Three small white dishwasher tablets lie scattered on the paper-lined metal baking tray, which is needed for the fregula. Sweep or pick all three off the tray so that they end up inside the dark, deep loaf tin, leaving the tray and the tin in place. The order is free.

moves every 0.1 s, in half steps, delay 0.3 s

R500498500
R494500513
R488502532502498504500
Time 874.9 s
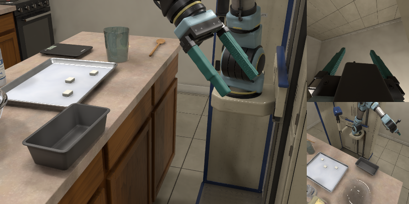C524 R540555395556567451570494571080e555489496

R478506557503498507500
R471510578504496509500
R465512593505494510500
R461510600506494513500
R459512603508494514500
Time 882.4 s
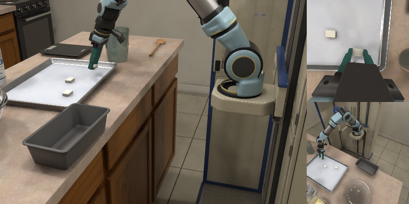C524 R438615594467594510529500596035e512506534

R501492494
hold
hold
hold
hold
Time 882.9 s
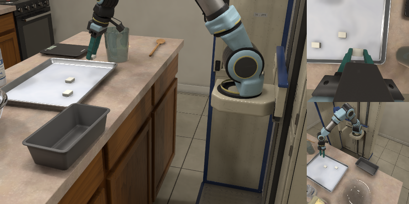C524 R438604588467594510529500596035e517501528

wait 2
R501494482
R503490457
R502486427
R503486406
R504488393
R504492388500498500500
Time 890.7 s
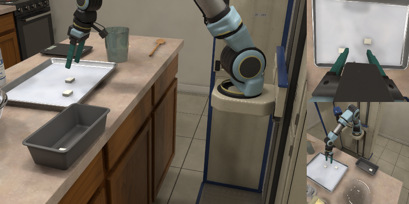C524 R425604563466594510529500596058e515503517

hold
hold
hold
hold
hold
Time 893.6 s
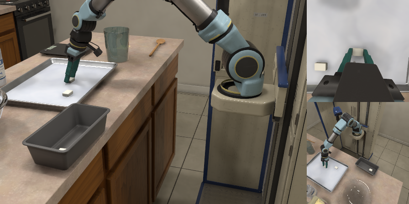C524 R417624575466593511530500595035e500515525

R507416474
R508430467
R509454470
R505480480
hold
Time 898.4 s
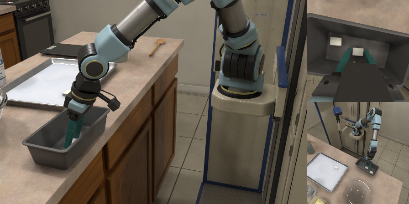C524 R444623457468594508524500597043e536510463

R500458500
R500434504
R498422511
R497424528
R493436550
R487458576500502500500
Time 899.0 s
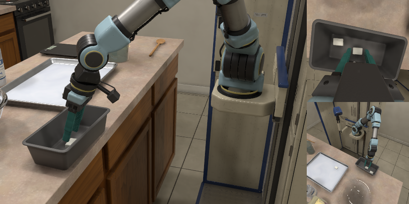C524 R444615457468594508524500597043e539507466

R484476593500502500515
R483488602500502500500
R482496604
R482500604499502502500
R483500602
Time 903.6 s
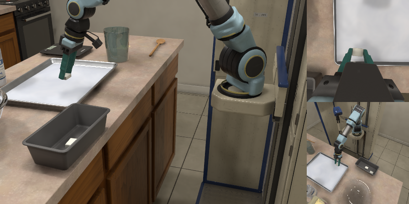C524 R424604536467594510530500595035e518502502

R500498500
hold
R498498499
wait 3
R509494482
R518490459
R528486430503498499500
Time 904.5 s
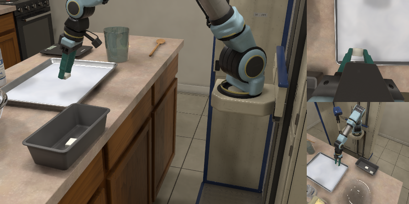C524 R424604535467594510530500595035e519502502

R535486411
R541488401501496498500
R541492397498496499500
R542496395498496499500
R542498395
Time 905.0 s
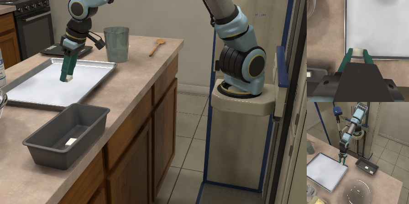C524 R429602522467594511529499596035e526499495

R542498395501496498500
R542502395501496498500e540502457
R540510398498496499500e534506455
R537524403e526510457
R530546427500498500500
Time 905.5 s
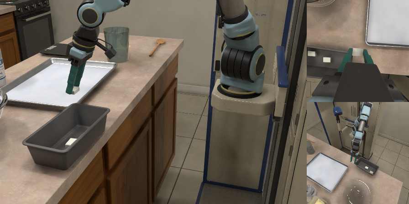C524 R440601494467594510526499596035e539496486

R521564450
R510574476
R504572493
R502556501
R502536501498500499515
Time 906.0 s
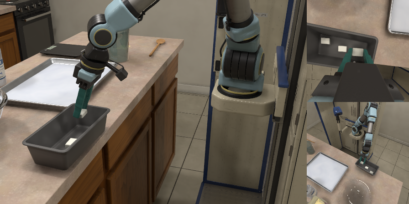C524 R449610472467594509524499597035e543500474

R502518501498500499508
hold
hold
hold
hold
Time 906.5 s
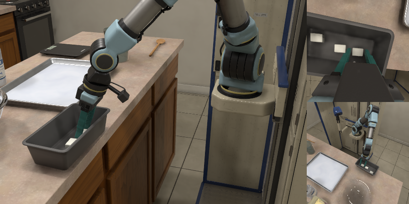C524 R449624471468594508524500597046e537505470

hold
R500478500
R500454500
R500428500
R500408500500500500537
R504394500
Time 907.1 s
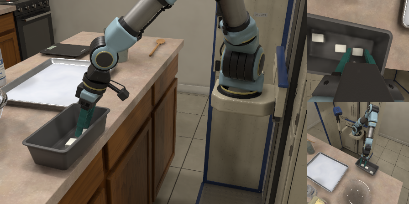C524 R449619471468594508524500597043e539503472

R510392499
R516396496
R519406495
R518426497
R514450497
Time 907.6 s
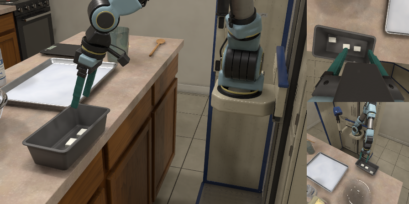C524 R451593470468594508524500597074e551494482

R507476497
R503492499
hold
hold
hold
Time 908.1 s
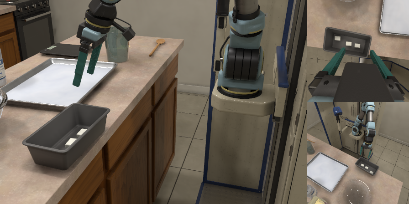C524 R454581469468594508524500597080e556491487

hold
hold
hold
hold
hold
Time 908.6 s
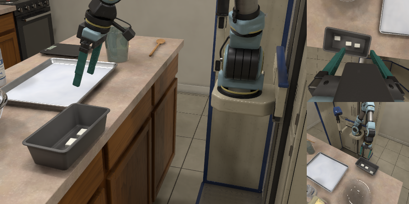C524 R454581469468594508524500597080e556491487

hold
hold
hold
hold
hold
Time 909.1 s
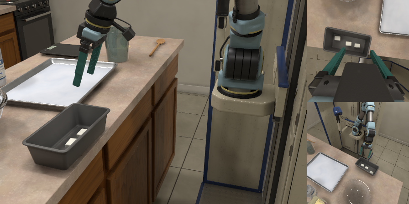C524 R454581469468594508524500597080e556491487

done
